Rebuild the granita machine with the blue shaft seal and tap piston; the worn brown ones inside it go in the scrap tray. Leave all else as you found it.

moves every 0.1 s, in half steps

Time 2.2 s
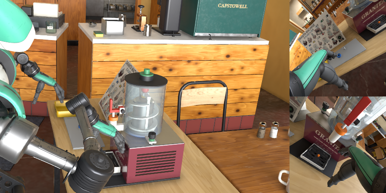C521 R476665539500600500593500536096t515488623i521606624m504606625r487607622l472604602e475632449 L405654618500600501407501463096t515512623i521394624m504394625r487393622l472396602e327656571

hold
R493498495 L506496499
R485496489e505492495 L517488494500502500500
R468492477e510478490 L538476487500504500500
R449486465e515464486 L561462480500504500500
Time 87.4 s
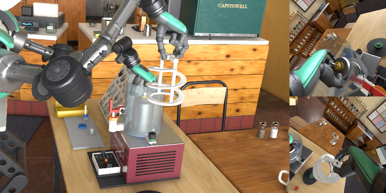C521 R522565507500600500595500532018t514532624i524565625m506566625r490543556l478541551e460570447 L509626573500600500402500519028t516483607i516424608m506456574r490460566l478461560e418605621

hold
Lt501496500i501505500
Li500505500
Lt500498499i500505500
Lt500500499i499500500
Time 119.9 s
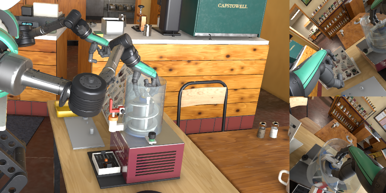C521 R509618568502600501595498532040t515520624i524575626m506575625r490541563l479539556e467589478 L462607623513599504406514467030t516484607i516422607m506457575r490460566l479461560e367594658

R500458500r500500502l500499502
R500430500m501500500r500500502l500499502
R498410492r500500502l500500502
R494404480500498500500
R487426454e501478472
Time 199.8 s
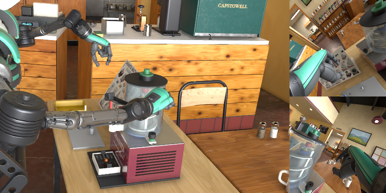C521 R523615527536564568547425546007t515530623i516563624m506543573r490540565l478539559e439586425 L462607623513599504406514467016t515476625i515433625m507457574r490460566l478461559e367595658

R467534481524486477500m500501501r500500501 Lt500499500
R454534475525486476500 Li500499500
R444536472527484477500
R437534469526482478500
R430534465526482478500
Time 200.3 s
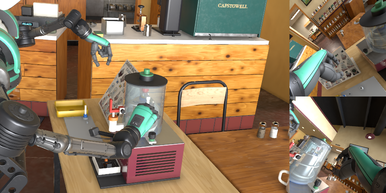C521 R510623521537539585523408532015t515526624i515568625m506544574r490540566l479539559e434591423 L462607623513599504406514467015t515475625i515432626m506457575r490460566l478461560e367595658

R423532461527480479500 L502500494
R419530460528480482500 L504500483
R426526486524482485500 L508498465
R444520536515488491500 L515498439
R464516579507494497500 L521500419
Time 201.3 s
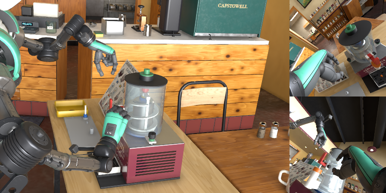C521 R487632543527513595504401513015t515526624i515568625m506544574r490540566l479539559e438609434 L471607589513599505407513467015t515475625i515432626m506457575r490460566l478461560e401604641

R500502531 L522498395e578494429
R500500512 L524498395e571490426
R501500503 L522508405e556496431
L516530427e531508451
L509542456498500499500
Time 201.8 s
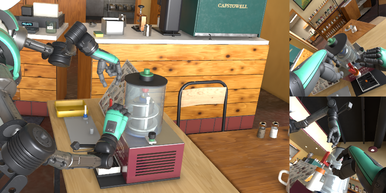C521 R487632547527514595504401513015t515526624i515568625m506544574r490540566l479539559e439610437 L477610563512599505407513467015t515475625i515432626m506457575r490460566l478461560e418603623

L504538483
L499526497
hold
hold
hold
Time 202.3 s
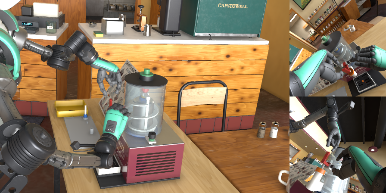C521 R487632548527514595504401514015t515526624i515568625m506544574r490540566l479539559e439610437 L478616561513599505407514467015t515475625i515432626m506457575r490460566l478461560e417606622

hold
hold
R501502506 L500510500
R504504512 L500520500498500499500
R506504516 L500528500
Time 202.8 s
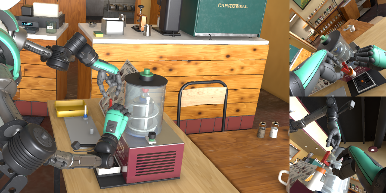C521 R488633549527514595504401513015t515526624i515568625m506544574r490540566l479539559e440611438 L478618561513599504407514467015t515475625i515432626m506457575r490460566l478461560e416607622

R508504517 L500530500498498499500
R507504519 L499530497
R507504519 L499524497498500499500t500496500i500503500
R506504516 L498514499t500494500i500506500
R506504513 L500504500498500499500
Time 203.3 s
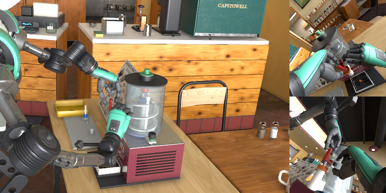C521 R490634553527514595504401513015t515526624i515568625m506544574r490540566l479539559e442614442 L478625561514599503407514466013t515473625i515433626m506457575r490460566l478461560e413610623

Lt500495500i501506500
Lt500495500i501506500
Lt500495500i501506500
Rt500504500i500497500 Lt500495500i500506500
Lt499495500i500506500
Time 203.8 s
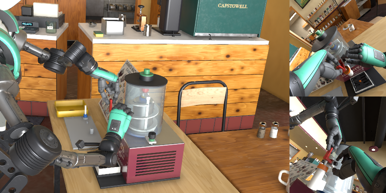C521 R490634554527514595504401513014t515526624i515568625m506544574r490540566l479539559e442614442 L478625561514599502407514466000t515464625i516443626m506457575r490460566l478461560e413610623

Lt500498500
Rt500503500i500497500 Lt500494498i501507497m500500499r500500499
Lt501489496i502512495m500500497r500500497l500500497
Rt500502500i500497500 Lt502484494i503514494l501500497
Rt500503500i500497500 Lm500500497r500500497
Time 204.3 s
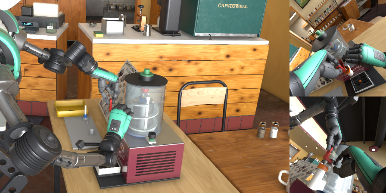C521 R490635554527514595504401513008t515531624i516564625m506544574r490540566l479539559e442614442 L478625561514599502407514466000t515463625i516445626m506457573r490460564l478461558e413610623

Ri500497500 Lt502484494i503515494m500500497r500500497l501499498
Rt500503500i500499500 Lt501485495m500500497l501500498
Rt500503500i500501500 Li501516494m501500497r500500497l500500498
Lm501500497r500500497l500500498
Rt499500500i500498500
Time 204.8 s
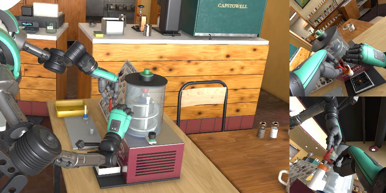C521 R490634554527514595504401513004t515535624i516563625m506544574r490540566l479539559e442614442 L478625561514599502407514466000t515462624i516445626m506456568r491460560l479460555e413610623

Rt500504499i501491498m500500498r500500499l500500499 Lt502485495m500500497r500499498l500499498
Rt501510497i502486496m500500497r500500497l500500497
Rt501512495i502486495m500500497
Rt501513496i502486496m500500497r500500497l501500497 Lm500499498r499499499l500499498
Rm500500497r500500497l501501498
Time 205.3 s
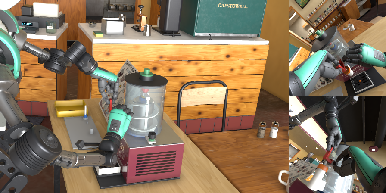C521 R490634554527514595504401513002t515536623i516561625m506544571r490540563l479539557e442614442 L478625561514599502407514466000t515463624i516445626m507456565r491459558l479459552e413610623

Rm500500497l501501498
Ri502486495m500500497r500500497l500500498 Lm500499499r500499499
R501500498
R503500492m500500497r500501497l500500498
R506500487
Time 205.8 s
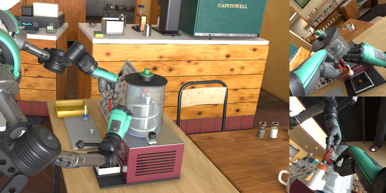C521 R491634553527514595504401513002t515536624i515561625m507544566r490541558l479540553e442614442 L478625561514599502407514466000t515463624i516445626m507454563r490458556l478458551e413610623

R505500484
R506500483m500500497r499501498l500501499
R507500481
R507500481
R507500481m500501499r500502499l500501499
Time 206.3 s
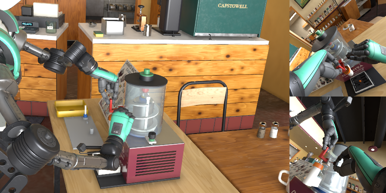C521 R492634548527514595504401513002t515536624i515561625m507544563r490542556l478541552e441612440 L478625561514599502407514466000t515463624i516445626m507454563r490458556l478458551e413610623

R506500480
R506500480
R505498484
hold
hold
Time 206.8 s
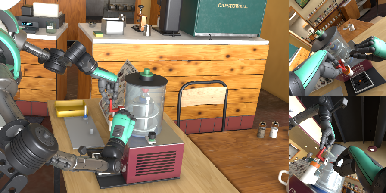C521 R494634545527514595504401513002t515536624i516560625m507545562r490543556l478542551e441611438 L478625561514599502407514466000t515463624i516445626m507454563r490458556l478458551e413610623

hold
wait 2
R498498489 L498492499
R497496475 L500482500
R496492450 L500476500
R493488429 L497476501
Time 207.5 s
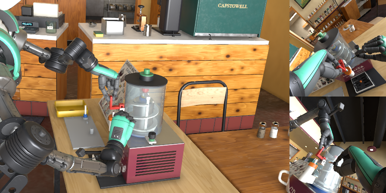C521 R493633537527514595504401514002t515536624i516560625m507545562r490543556l478542551e439608435 L478621561514599502407514466000t515463624i516445626m507454563r490458556l478458551e414609623

R490486411 L490476508
R490484404 L482480521
R490484408 L469490544e473496542
R491488421 L456502565e451500561
R494490446 L452520579e429506571
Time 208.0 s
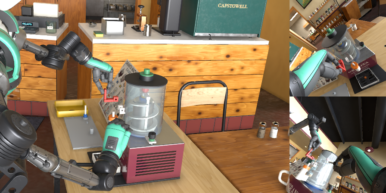C521 R490630514527514595504401514002t515536624i516560625m507545562r490543556l478542551e432597423 L470619571515599502407515466000t515463624i516445626m507454563r490458556l478458551e409608631

R497492467 L455536583499500502500
R498498485 L456548584
L459556579
R500500500 L463568569
L465578558
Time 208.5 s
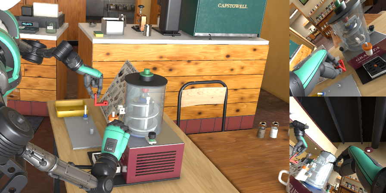C521 R490629511527514595504401514002t515536624i516560625m507545562r490543556l478542551e431594422 L459634592514599502407514466000t515463624i516445626m507454563r490458556l478458551e382609648

L470586547502500501500e418484528
L475592539e434488517
L480598532e447496509
L478602527e457502504
L480600528503500499500
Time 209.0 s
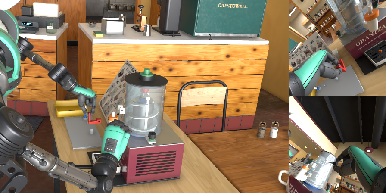C521 R490629511527514595504401514002t515536624i516560625m507545562r490543556l478542551e431594422 L453657601513599503407514467000t515463624i516445626m507454563r490458556l478458551e364607653

L480596528
L482586524
L485572519
L490552512
L494534506
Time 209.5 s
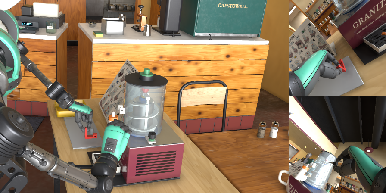C521 R490629511527514595504401514002t515536624i516560625m507545562r490543556l478542551e431594422 L449679607513599504407514467000t515463624i516445626m507454563r490458556l478458551e359610652

L499524502
L500520500
L500516500
L500514500t502489497i502512496r500499500
L500508500t501496499i501504499
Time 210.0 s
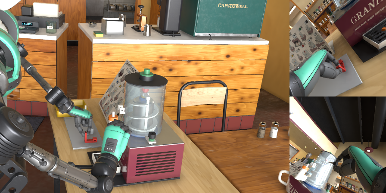C521 R490629511527514595504401514002t515536624i516560625m507545562r490543556l478542551e431594422 L449684607514599504407514467000t515463625i516445626m507454563r490458556l478458551e359612650

Lt500501500i500499500r500501500
Lt500501500r500501500
Lt500502500i500499500
Lt500502500i499498500
Lt500506499i499493499m500500502r500500501l500501501
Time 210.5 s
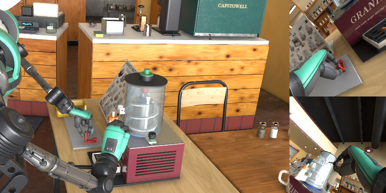C521 R490629511527514595504401514002t515536624i516560625m507545562r490543556l478542551e431594422 L449685607514599504407514467002t515465625i516443626m507454563r490458556l478458551e359612650

Lt500510500i499489499m500499504r500502503l501503503
Lm500501505r500501506l500501504
Lm499502507l500501503
Lr500500503l500500505
Lm500501504r500500502
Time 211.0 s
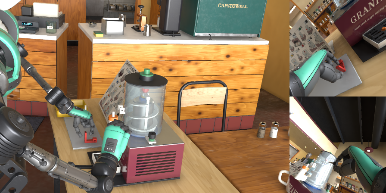C521 R490629511527514595504401514002t515536624i516560625m507545562r490543556l478542551e431594422 L449685607514599504407514467016t514475625i515432625m506456571r490460562l478461557e359612650

Lm500500502r500500502l501500504
Lm500500502r500500502
Lt501499500m500500502r500500502
Lr500500502
hold
L500498500
L500488500
L500474500t500503500i500498500
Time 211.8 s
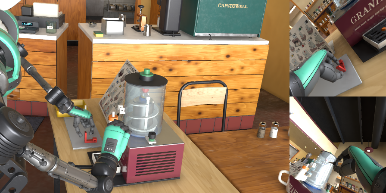C521 R490629511527514595504401514002t515536624i516560625m507545562r490543556l478542551e431594422 L449684607514599504407514467015t515474625i515431625m506457574r490460566l479461559e358612650

L501450498499496502500t500508500i500492500
L504428493499490502500t500509500i500492500e512482510
L509412487497480505500i500494500
L513406480496470507500
L513402475496466510500
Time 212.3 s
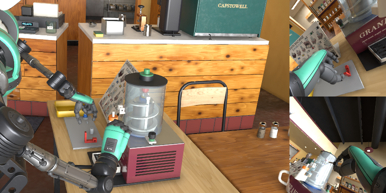C521 R490629511527514595503401514002t515536624i516560625m507545562r490543556l478542551e431594422 L450664604511599504412511454029t515483625i515423625m506457574r490460566l479461559e363610651

L513402475496464510500
L516402475496464507500e584524468
L516406475496466507500
L515428476497474508500
L514452478498480506500e573476485
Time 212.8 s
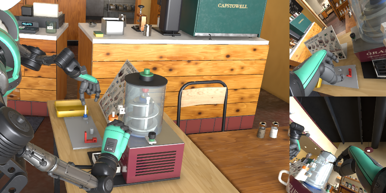C521 R490629511527514595504401514002t515536624i516560625m507545562r490543556l478542551e431594422 L453642598505600502428505431029t515484625i515423625m506457574r490460566l479461559e383616643

L513464480500484504500e579418514
L512464484500484504500e577390521
Rt502513496i502487496 L517464477497478505500e581384504
L525462464498472503500e588382480
L535466453499468502500e589392457
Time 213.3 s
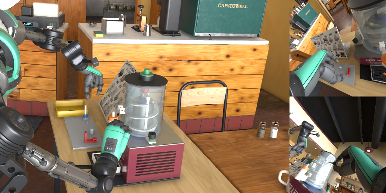C521 R490629511527514595504401514002t515536624i515561625m507545562r490543556l478542551e431594422 L458631591501600500445501417029t515484625i515423625m506457574r490460566l479461559e405590644

L540474445500464500500e585408438
L544482438498464499500e577430423
L547490433499464497500e569450414
L550494430499464497500e561464404
L549496427499464497500e552466400
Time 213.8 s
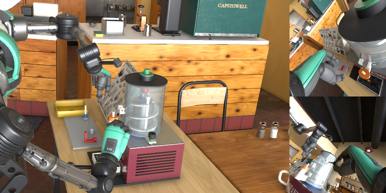C521 R490629511527514595504401514002t516536624i515561626m507545562r490543556l478542551e431594422 L469627576502600500472501404029t515484625i515423625m506457574r490460566l479461559e425572623

L545502434499468497500e539464406
L542516446498476499500e528470416
L531520466498484499500e516478437
L517524485e508490465
L508518498
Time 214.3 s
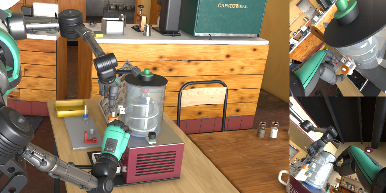C521 R490629511527514595503401513002t516536624i515561626m507545562r490543556l478542551e431594422 L480630561503600500496500400029t515484625i515423625m506457574r490460566l479461559e432565603

hold
hold
L500500500
hold
hold
hold
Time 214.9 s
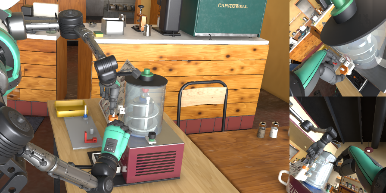C521 R490629511527514595504401513002t516536624i515561626m507545562r490543556l478542551e431594422 L481632561503600500495500400029t515484625i515423625m506457574r490460566l479461559e432566603

L498506499
L498514499
L501520498
L502524497499498497500
L502524497
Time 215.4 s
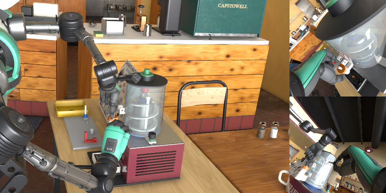C521 R490629511527514595504401514002t516536624i515561626m507545562r490543556l478542551e431594422 L481636561504600500496500400029t515484625i515423625m506457574r490460566l479461559e432568602

L501522498
L501520498e501526503
L499518497e501530503
L500510500
hold
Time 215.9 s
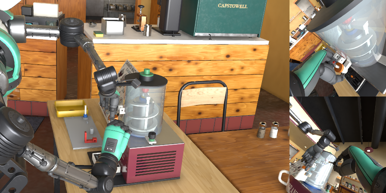C521 R490629511527514595504401514002t516536624i515561626m507545562r490543556l478542551e431594422 L481641561504600500496500400029t515484625i515423625m506457574r490460566l479461559e432573602

hold
Lt500495500i500503500
Lt500492500i500505500
Li500505500
Lt500494500i500505500
Lt500495500i500505500
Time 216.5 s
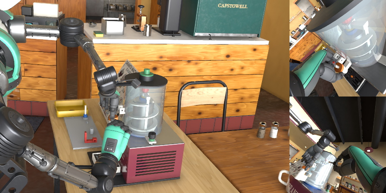C521 R490629511527514595504401514002t516536624i515561626m507545562r490543556l478542551e431594422 L481641561504600500496500400019t515476625i515427626m506457574r490460566l479461559e432573602

Lt500495500i500501500
Lt500493498i501508498m500500499r500500499
Lt501485495i502516496m500500497r500500497l500500497
Lt502478493i503523493
Lm500500497r500500497
Lm500500497r500500497l501500498
Lm500500497l501499498
Lm500500497r500500497l501499498
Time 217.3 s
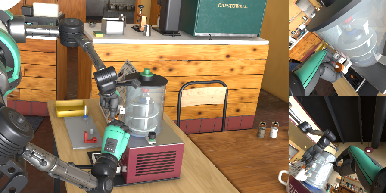C521 R490629511527514595504401514002t516536624i515561626m507545562r490543556l478542551e431594422 L481641561504600500496500400015t516474624i515430625m507457569r490460561l479460555e432574602

Lm500500497r500500497l500500498
Rt501511496i502486495 L500496500
L500494500i503522494m500500497r499499497l500500498
L500490500
L500488500
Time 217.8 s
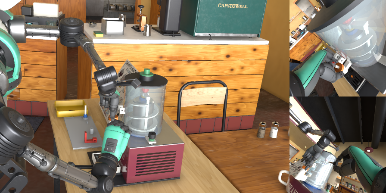C521 R490629511527514595504401514002t515536624i515560625m507545562r490543556l478542551e431594422 L481641561504600500496500400015t516474624i515430625m507456565r490459557l479460552e432573602

L500484500t501478493m500499498r500499499l500499499
L498488499
L500492500
L500494500m500499500r500498499l500499499
hold
